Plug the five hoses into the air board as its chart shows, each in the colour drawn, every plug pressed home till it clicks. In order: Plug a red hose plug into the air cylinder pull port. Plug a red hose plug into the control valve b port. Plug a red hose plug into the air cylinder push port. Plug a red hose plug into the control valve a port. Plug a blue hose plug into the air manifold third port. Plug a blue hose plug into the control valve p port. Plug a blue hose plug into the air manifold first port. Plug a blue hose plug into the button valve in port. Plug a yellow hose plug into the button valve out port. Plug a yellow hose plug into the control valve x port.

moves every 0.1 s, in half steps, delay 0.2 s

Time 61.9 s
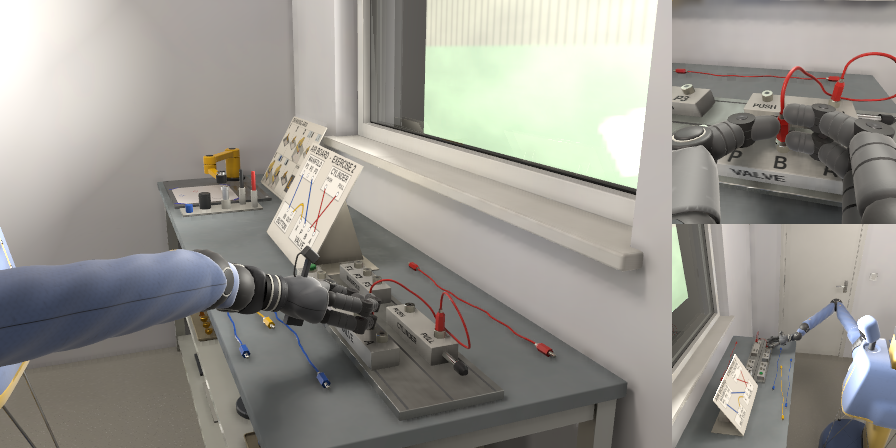C516 R515614512585531543544505410004t500484660i515508661m485513661e412558369

R498512501
hold
hold
R499508503t500514491i500490494m500488494
R499506503t500502499i500498499m500498499
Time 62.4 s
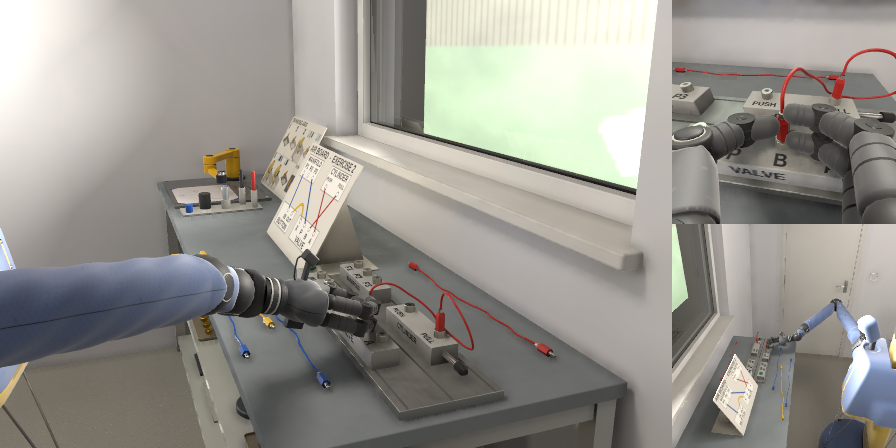C516 R515615512585530543544505410004t500484661i515508661m485513661e412558369

R499502503t500499500i500501500m500501500
R498496501t500497500i500503500m500503500
R489488496t500496500i500504500m500504500
R476478491t500494500i500509500m500506500
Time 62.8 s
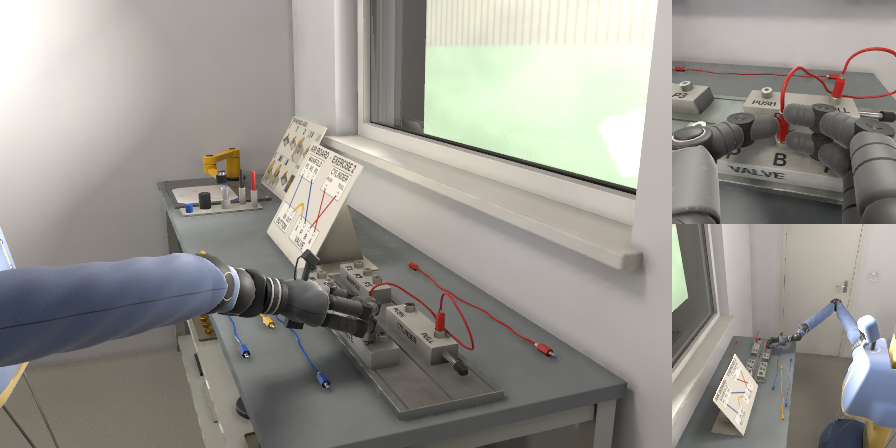C516 R515615512585531543544505410005t500484660i515509661m485513661e412558369

R466468483502502504500t500498499m500503500
R461460478504506509500
R473456470509512520500t500502498m500500499
R487456466514520531500
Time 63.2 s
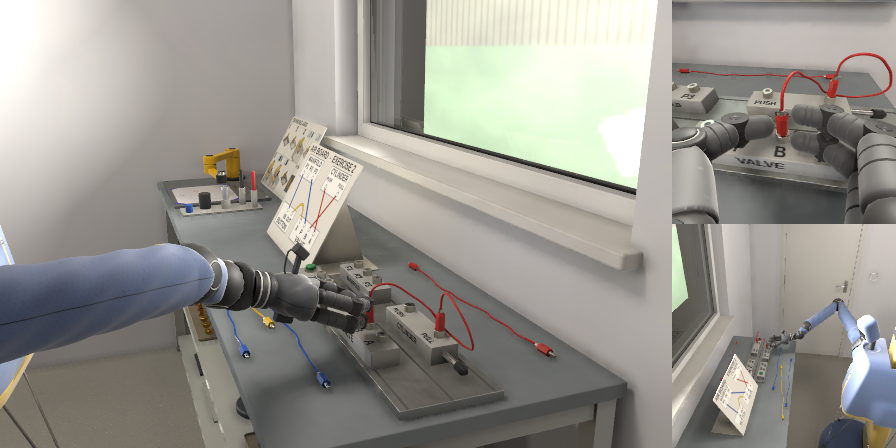C516 R510611509584532543543507410016t500479660i515517661m485518661e408557366

R495458465517526536500i500500499
R500458462519532542500
R505460463520538544500
R509456463523544545500
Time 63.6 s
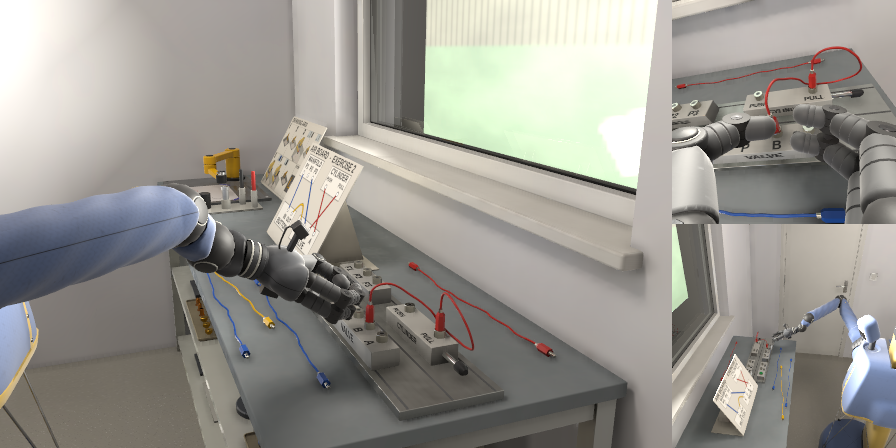C516 R507602501582545536526526407015t500481658i515518660m485517660e404549366

R512452459525550546500
R514452454527556545500
R516450453528560542500e514434544
R517450455527564536500e514438544
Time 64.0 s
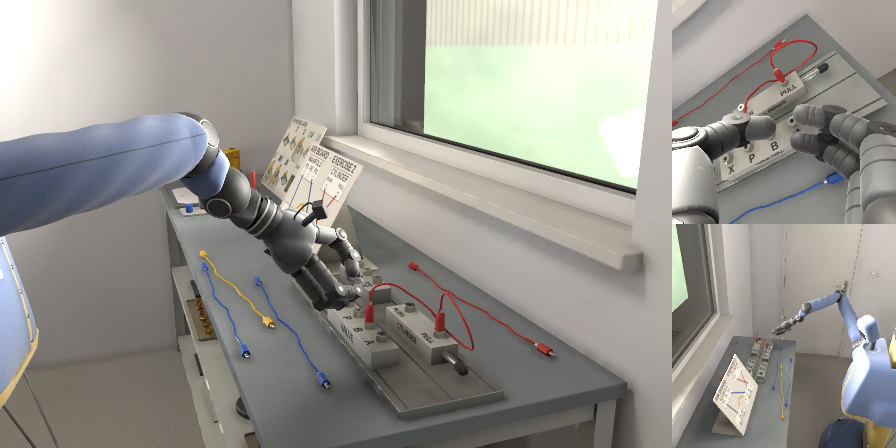C516 R510594491573565522485546413014t500481658i515518660m485518660e406534372

R519448454526566532500e518446545
R527452457527568530500e519442551
R539456465525568526500e513422562
R551460477523570522500e521422576
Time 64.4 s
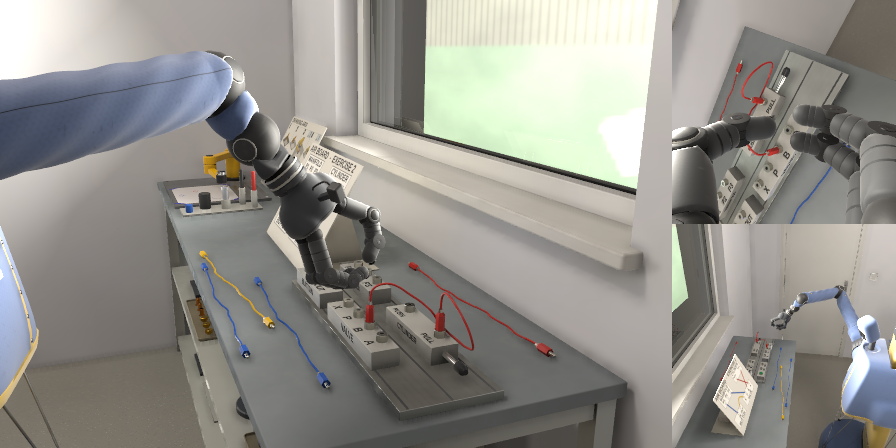C516 R514584481560579507437553443014t500481658i515518660m485518660e408522381

R561466490524572518500e530426590
R568478504523572512500e539440596
R570484514521570508500e555464596
R569494521520570506500e559476601
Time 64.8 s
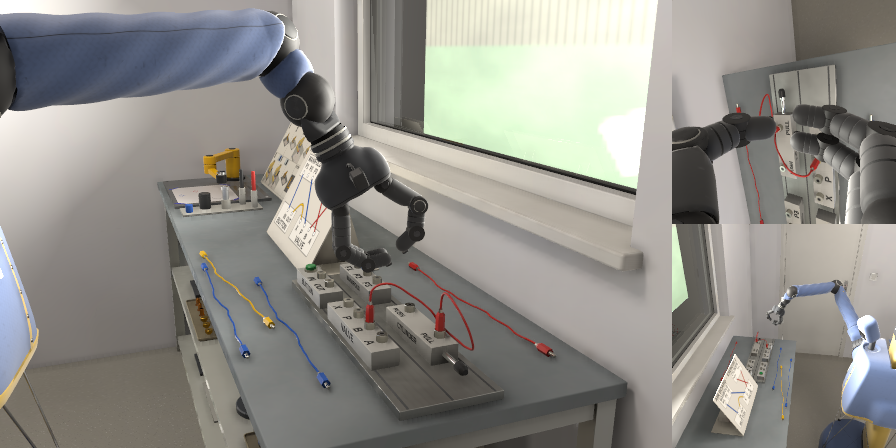C516 R525578476548588496412547494014t500481658i515518660m485518660e413506396

R569498526521572503500e554476605
R568496528520572500500e556490600
R568494528519572498500e560508594
R568502528520572495500e553506597
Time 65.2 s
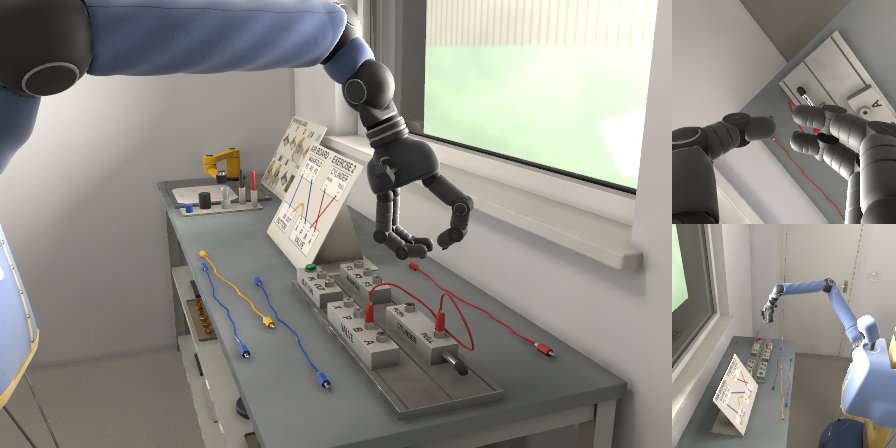C516 R541577480538591488422539548014t500481658i515518660m485518660e423498418

R568506528521572493500e551510598
R562512531518570492500e553526588
R559524533520572491500e558544579
R551538534519572489500e554550566
